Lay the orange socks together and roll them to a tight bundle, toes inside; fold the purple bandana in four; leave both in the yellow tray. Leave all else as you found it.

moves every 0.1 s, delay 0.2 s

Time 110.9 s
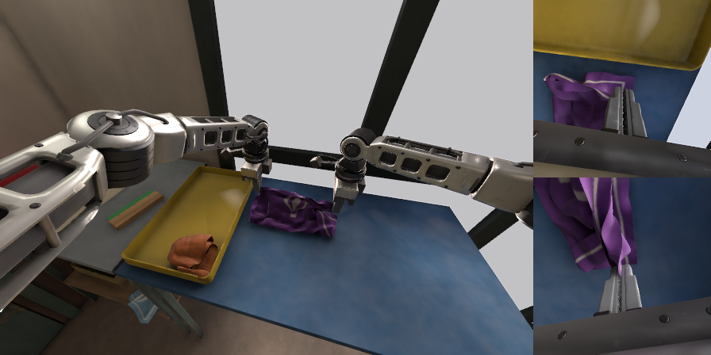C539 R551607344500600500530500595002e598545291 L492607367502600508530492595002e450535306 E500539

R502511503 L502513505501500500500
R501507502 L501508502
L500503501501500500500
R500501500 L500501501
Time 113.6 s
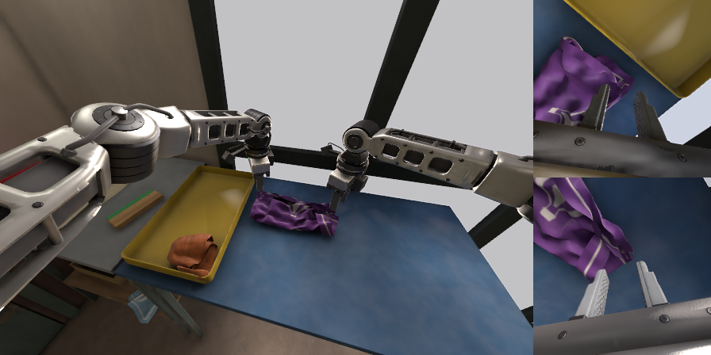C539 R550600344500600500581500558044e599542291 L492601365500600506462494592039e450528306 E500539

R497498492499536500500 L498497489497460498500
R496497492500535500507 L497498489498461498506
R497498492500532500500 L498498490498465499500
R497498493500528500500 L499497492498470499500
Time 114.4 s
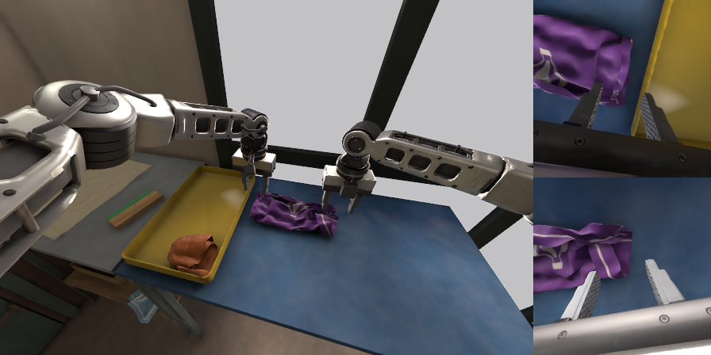C539 R548599339500600500597500477059e601544289 L491599358500600500403500525051e445523306 E500539

R500500500500500500500 L500500500
hold
hold
hold
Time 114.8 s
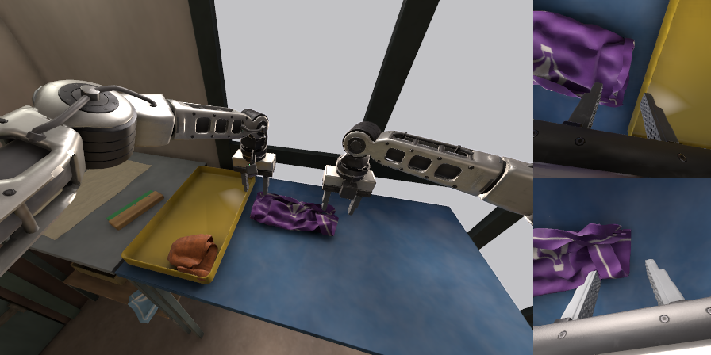C539 R548599338500600500597500476059e601544289 L491599358500600500403500523051e445523306 E500539

R500502500500501501500 L500502500
R500505499500501501495 L500505500500500499489
R500509499500502501500 L500509501
R500513499501503501500 L499513502499500499500
R501517500501503501500 L499517502499500499500
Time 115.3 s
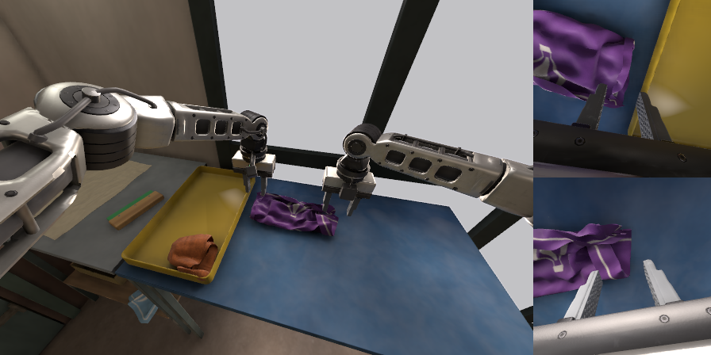C539 R548601338499600500597501475054e601545289 L491601358501600500403501523040e445524306 E500539

R500520499500502501500 L500520501
R500523500 L500523500500500499500
R500525500 L500525500
R500522500 L500522501
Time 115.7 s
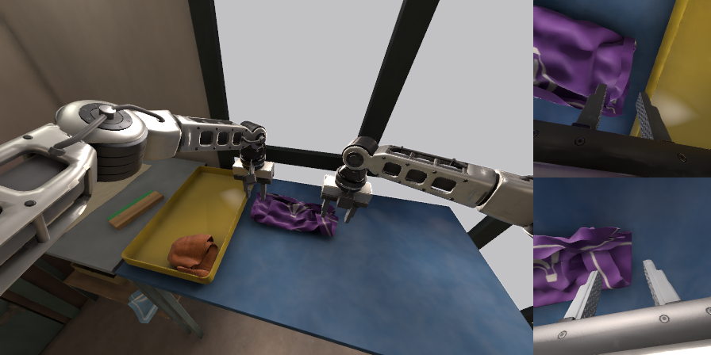C539 R548610338498600501596502472054e601549288 L490610358502600499403502523040e446530306 E500539

R499517500 L501518500
R498511500 L501511500
R497506501500500500489 L502506499500500500492
R496502501 L503502499
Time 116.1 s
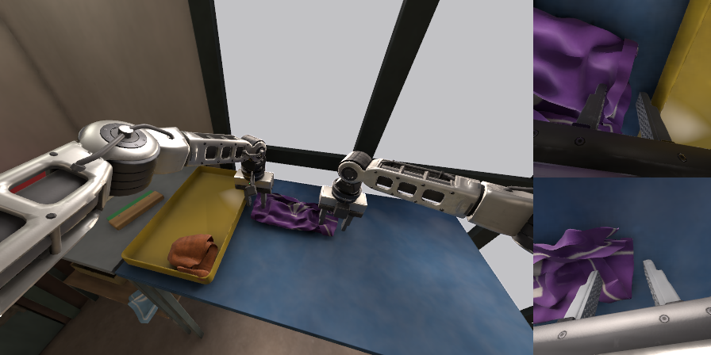C539 R548617338498600500596502472054e600552287 L490618358503600499403503523040e448535306 E500539

R496502501500500500481 L503501499500500500490
R496502501 L503501499
R496502501500500500490 L503501499500500500490
R495502502500500500490 L504501499
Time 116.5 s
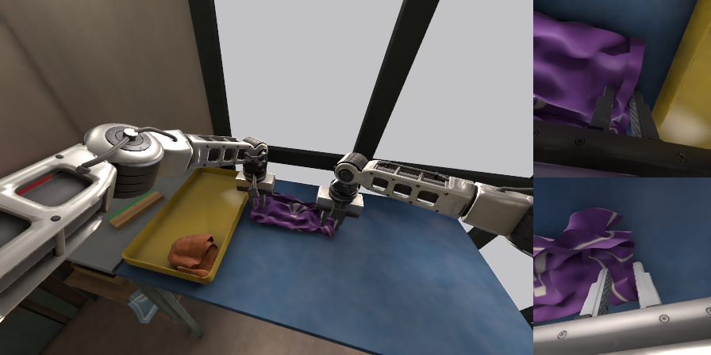C539 R546618339497600501596503472029e599553288 L492618358503600499403503523022e449536306 E500539

R496502501500500500490 L503501500500500500494
R495502501500500500490 L503502500500500500494
R496502501499500500495 L503502499
R497502501 L503502499
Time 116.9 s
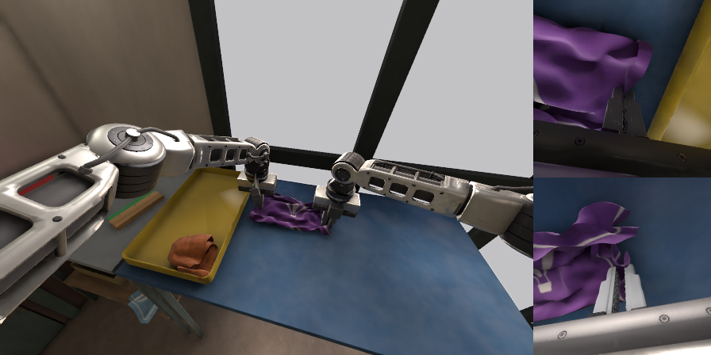C539 R545618339497600501596503472009e598553289 L493618358503600499403503523002e450536306 E500539

hold
R499502500 L502502499
hold
hold
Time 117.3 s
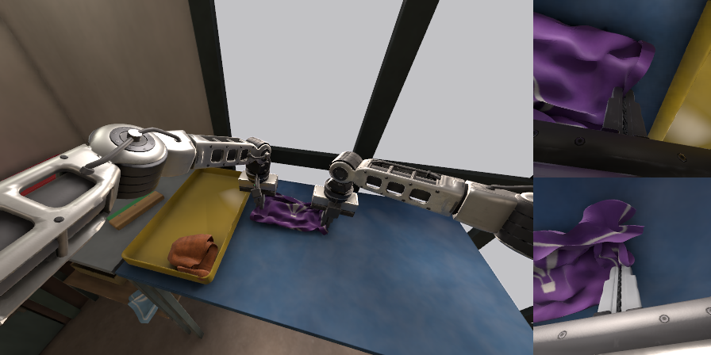C539 R544618340497600501596503472002e597553290 L494618358503600500403503523002e450536306 E500539

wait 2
R499498500500500500500 L500498500
R498493501501500501500e502493501 L500492500500500499500
R496483502502499503500 L498482500500500497500
R494473502503499505500 L497473499501500496500
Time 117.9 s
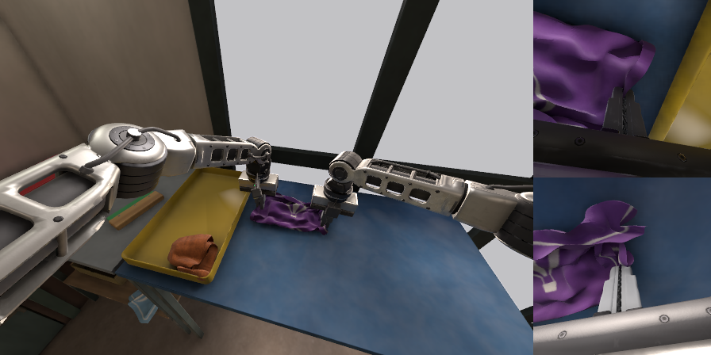C539 R543617340497600501596503472002e596553290 L494617358503600499403503523002e450536306 E500539

R494467502504499506500 L496466499501500495500
R493464503504498506500 L497464499501500494500
R493465503503498506500 L497466499500500494500
R493470502503498506500 L497471499500500495500e486481497
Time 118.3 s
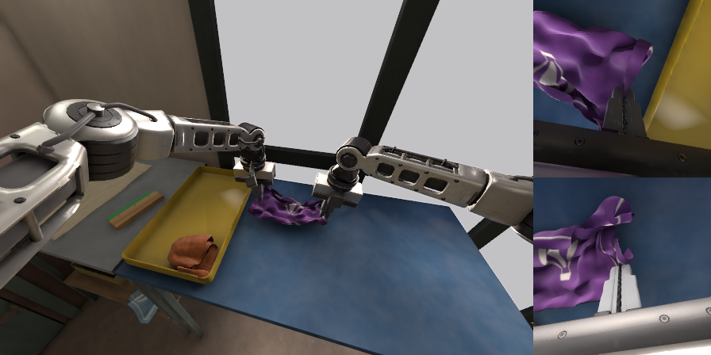C539 R540603341488599507596513474002e600547289 L492603357510599501403510524002e440526306 E500539

R496480501502499504500 L498479500
R498488501501499502500 L499487500500500499500
R499494501 L499494500500500499500
hold
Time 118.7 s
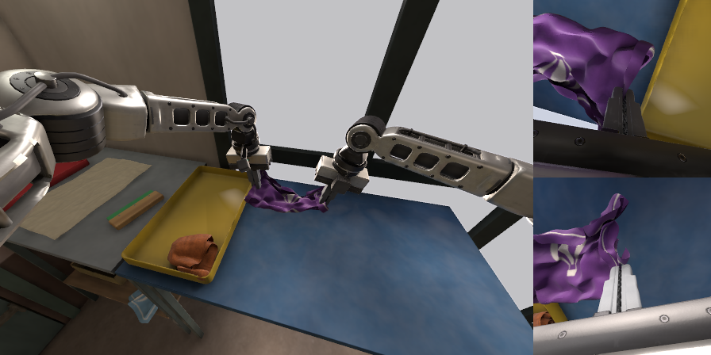C539 R538593341482598509595519477002e602544288 L492593357515599501404514524002e436519305 E500539

hold
hold
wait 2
R494500501501500501500 L495500501
R487499503 L487498502500500499500
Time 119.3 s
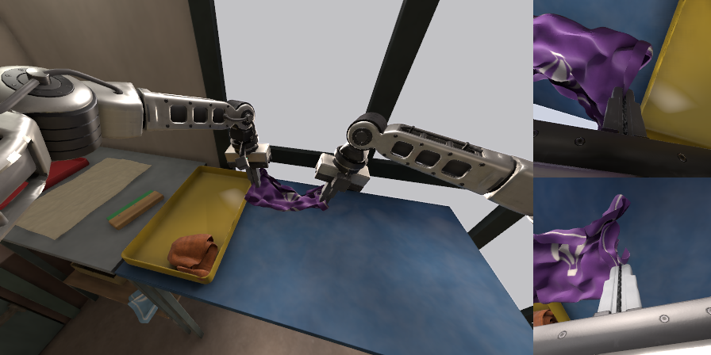C539 R538593341482598509595520477002e602544288 L491593357516599501404515524002e436519305 E500539

R475497506502501502500 L474496504500500498500
R464495508503501503500e480498515 L464494507501500497500
R454493510504501503500 L455493508501499497500
R449492512504501504500 L449492509500499497500
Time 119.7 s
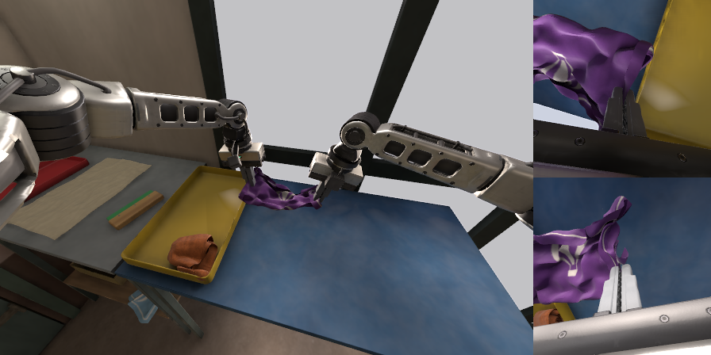C539 R530592343480597512595523476002e596544293 L483592358518598502404517524002e427519304 E500539

R447493512504501504500 L446491509500500497500
R448494512504501504500 L447492509501500497500
R448495512505501504500 L449492509501500497500
R450498512504500504500e463498511 L451494510500500498500
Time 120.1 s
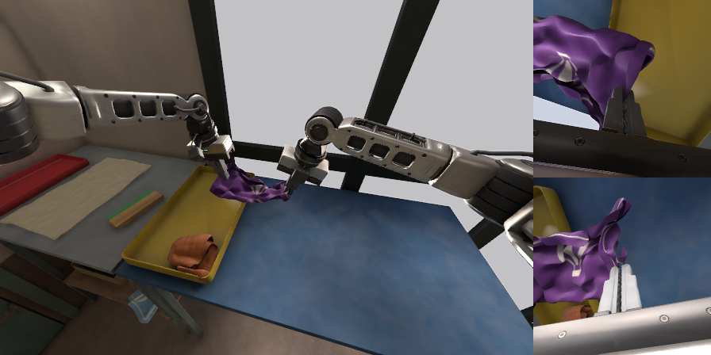C539 R508589348475595517593529477002e580545301 L461588362522597503405521523002e413519299 E500539

R453504512503500504500 L454496510500500499500
R456510514503501504500 L459497510
R459516514502500503500 L462499510501500501500
R461519514501500503500 L465500510501499502500
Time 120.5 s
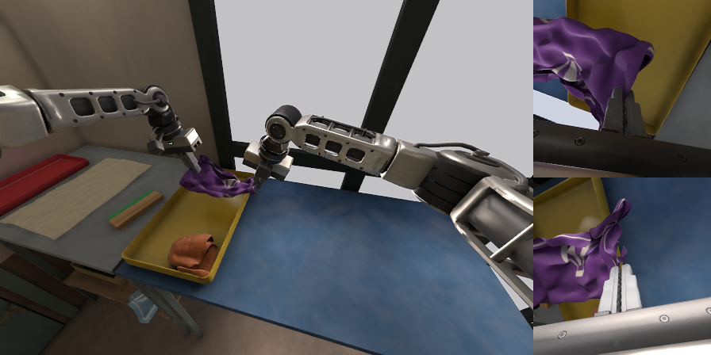C539 R487589354470593522591535478002e563545305 L441586366525597503406524523002e407522296 E500539

R463521513501500503500 L468501510501499503500
R466521512501500503500 L473502509501500503500
R473522510501500503500 L482504506501500503500
R480524507501500503500 L492507503501500504500
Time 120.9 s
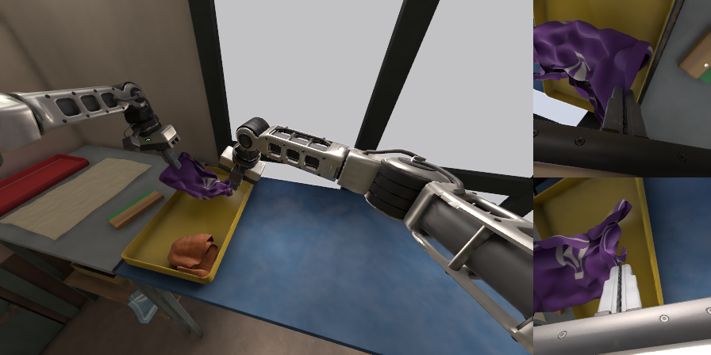C539 R472596359467591523590539478002e549548304 L427586370523597505405521523002e407524296 E500539

R488524505501500503500 L503510500501500504500
R493524503501500503500 L509512498501500505500
R495522502501500503500 L510511497501500504500
R496519501501500503500 L510509498501500503500
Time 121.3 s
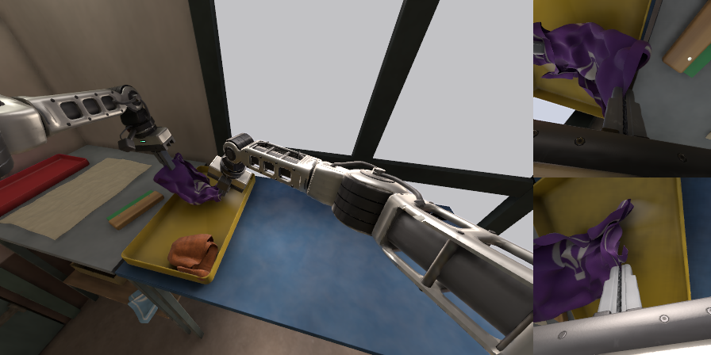C539 R462607362462589524588543478002e536553301 L424589371517598506404515523002e407525297 E500539

R497513501 L507506498500500503500e503496501
R498508501 L504504499
R499504500
L500501500
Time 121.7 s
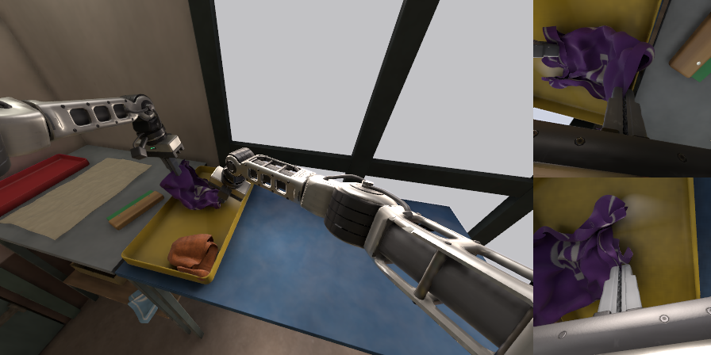C539 R460615363460588525586546479002e534556299 L427593371512599507403510524002e408524297 E500539

hold
hold
hold
L502500499
L505500499
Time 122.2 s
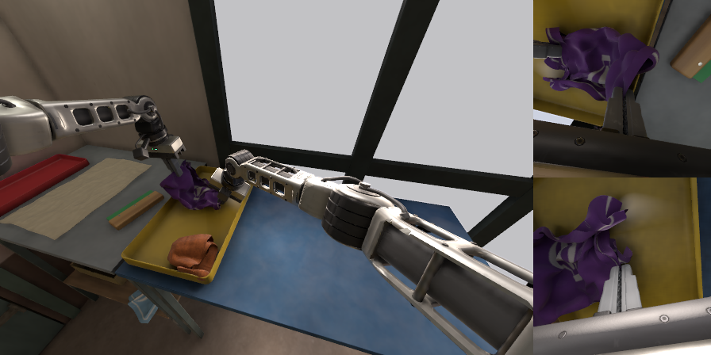C539 R460615363460588525586546479002e534556299 L427593371512599507403510523002e408524297 E500539

L510500498
R501500500500500501506 L514500497
R502499500 L515500496
R503499500500500500512 L513500496
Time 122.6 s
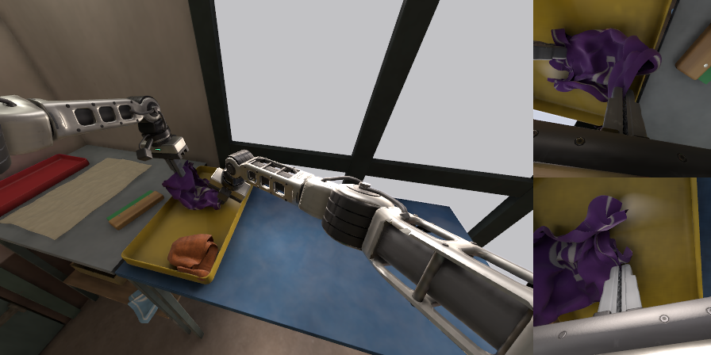C539 R460615363459588525586546479006e534557299 L431593370512599507403510524002e409523297 E500539

R505497499 L509501497501500501500
R510496497e517498505 L506501499
R514490495 L505500499500500502500
R518484493 L505500499501500504500
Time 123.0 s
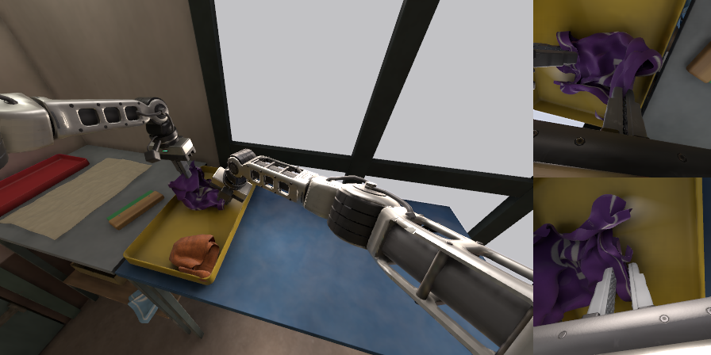C539 R463614362459588525586546479018e538557300 L436593368511599508403509524002e409522297 E500539

R522476490500500499500 L505501499501500505500
R525470488499500498500 L505501499501500505500
R530467483499500496500 L505501499501500505500
R537467479498500494500e540480504 L505501499502500507500
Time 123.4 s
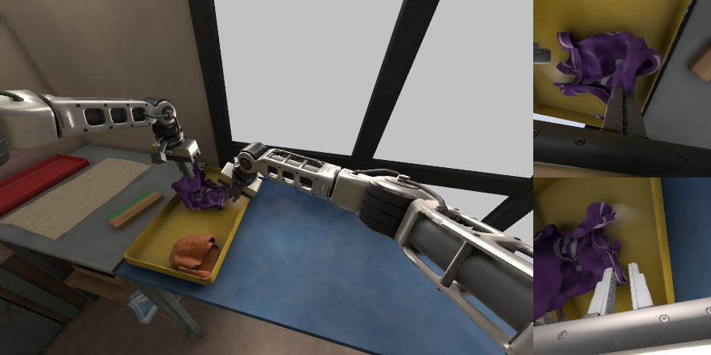C539 R471606358460588526587545479018e549555302 L438594368506599509403503524002e410521298 E500539

R546471473497500491500 L508501498503500509500
R552476468497500489500 L510502497503500511500
R556479465496500489500 L511503497503500512500
R558481463496500488513 L512503497503500512500e516499507
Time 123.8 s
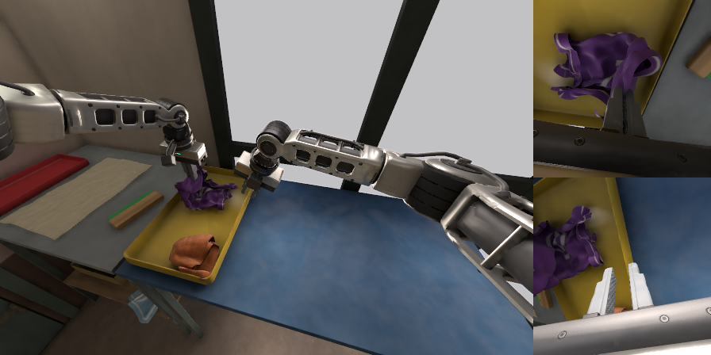C539 R491592346472593523591534478018e572546303 L441594367492599513403489523002e414518299 E500539

R558483461495499488500 L515505496503500513500e518502507
R556486458494499488520 L518509496503500513500e524504509
R555488457494500488500 L520511496503500514500e528507509
R553489457494500489509 L522513494503500514500e528514509
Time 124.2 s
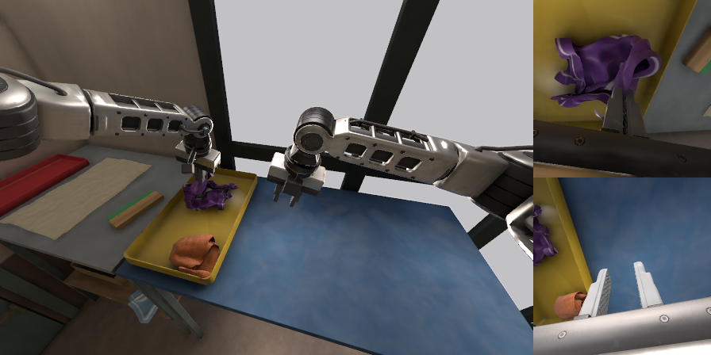C539 R513585332486597518595519477046e586542299 L446596366475595517407472523002e420517301 E500539

R548491460495500491500 L521515494503500512500
R542492465496500493500 L518516496502500509500
R536493471497500496500 L514518497502500506500
R530495476 L511519497501500504500e514518503
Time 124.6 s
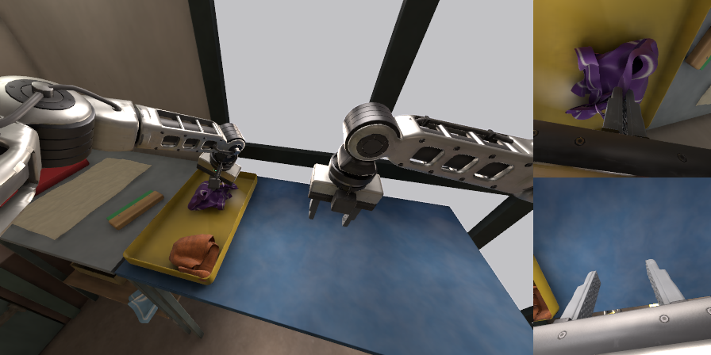C539 R535581314500599512597503476060e602537289 L455602364458588521414454521002e432522305 E500539

R525496480 L509518498e508520502
R521496484499499499500 L508516498500500502500e508517501
R515498489 L506512498e507510500
R509499494 L503507499
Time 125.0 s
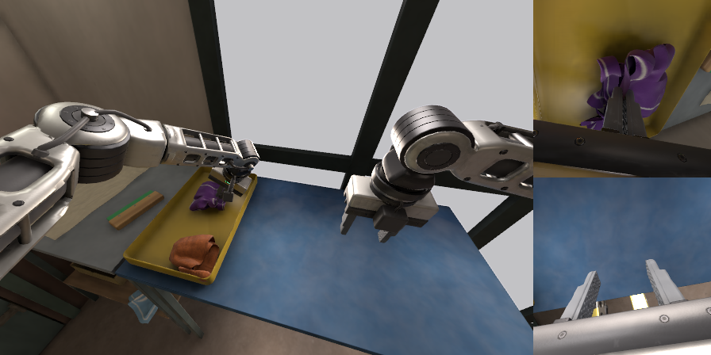C539 R548578303502599510597500476060e615535276 L460611363452585521417449520002e440531306 E500539

R504499497 L501503500
hold
hold
hold
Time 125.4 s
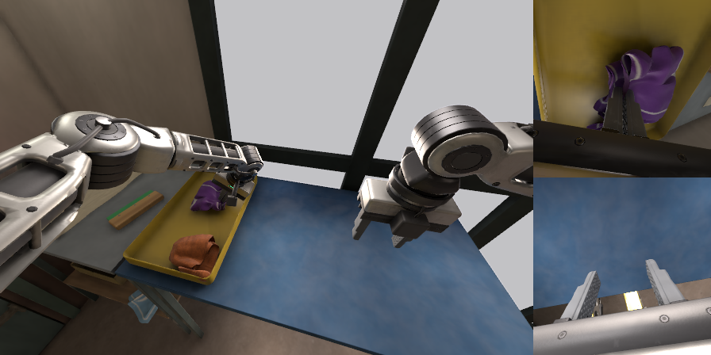C539 R551578302503599510597500477060e617535273 L461612362452585522417448520002e441532306 E500539

L500500500
hold
L501500501
L503500503
L505501505
L506500505501500500506
L507500504
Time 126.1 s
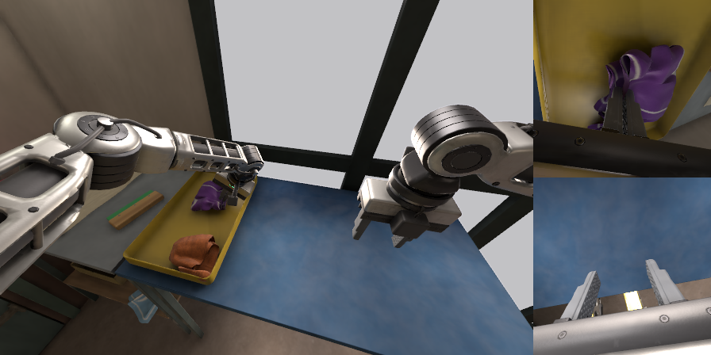C539 R551578302503599510597500477060e617535273 L462612363452585522417448520002e442533306 E500539

L507499503500500500518
L506497501
L506493499500500499500
L507487498500500497500
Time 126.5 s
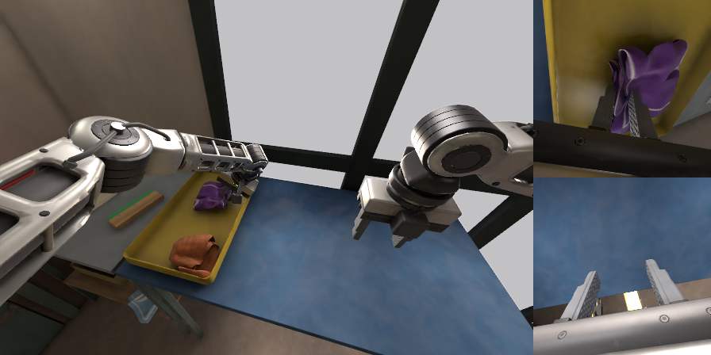C539 R551578302503599510597500477060e617535273 L465612365452585522417448520020e446534306 E500539

L508481497499501496500
L509477496498502495500
L508477496496507495504
L504480497494514495500
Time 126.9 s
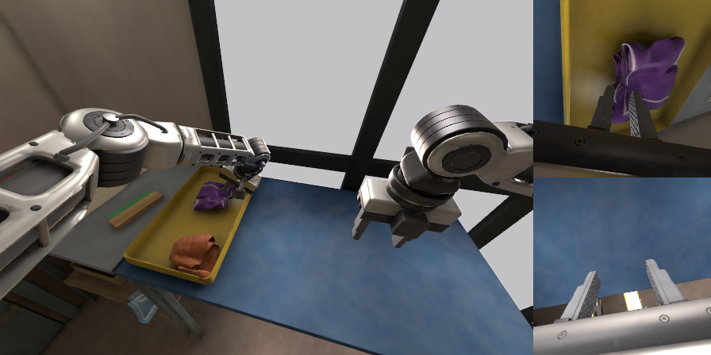C539 R551578302503599510597500477060e617535273 L468606364456587522415452522020e443528306 E500539

L500485498492521495506
L496489499490529496500
L495491500489534496507
L494492500489535496500
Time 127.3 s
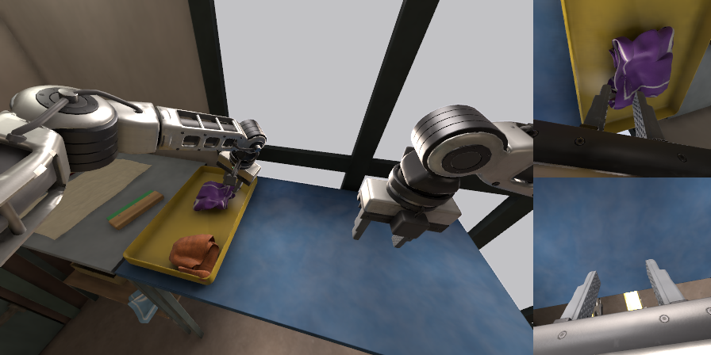C539 R551578302503599510597500477060e617535273 L470598363468592522420462547030e434523305 E500539

L493492499488536496506
L492492498488536496500
L493492498489536496506
L493492498489537496500
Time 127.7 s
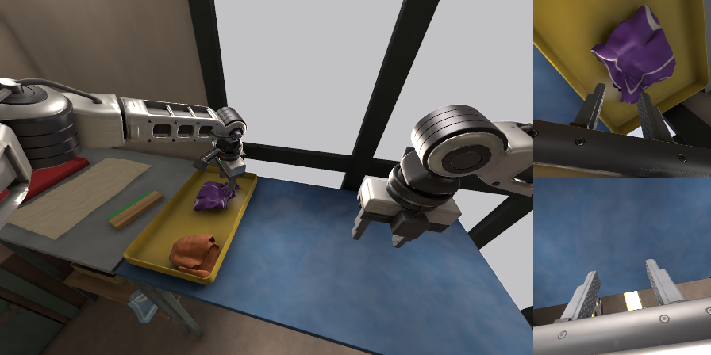C539 R551578302502599510597500477060e617535273 L467594362483597519449475582043e426522304 E500539

L493493498489535497506
L493494498490530497500
L495495498492523498500
L496497498495515498500
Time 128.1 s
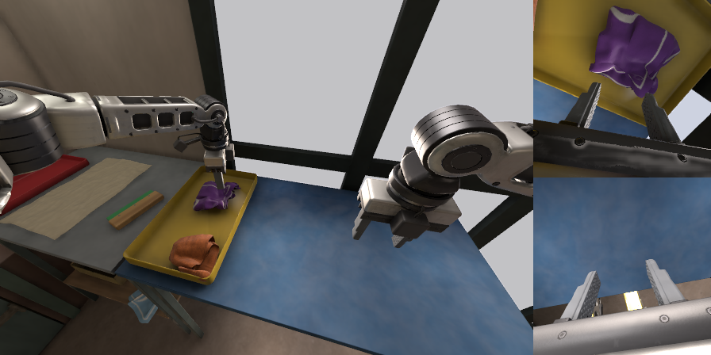C539 R551578302503599510597500477060e617535273 L464591361497600506504494600055e421524302 E500539

L498498499498509499500
hold
hold
hold
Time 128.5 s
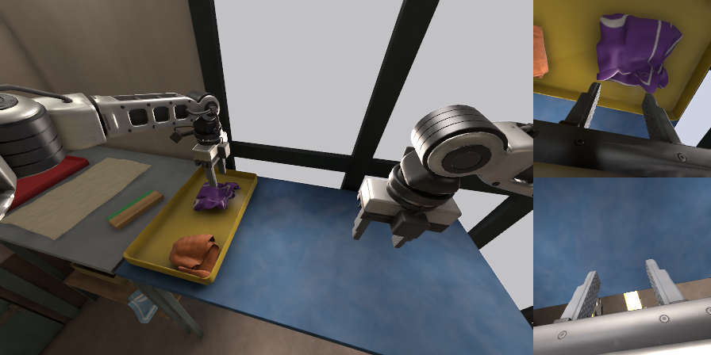C539 R551578302503599510597500477060e617535273 L462589361500600500523500597055e420525302 E500539

L501504501
L502510503500500500515
L504520505
L505527506
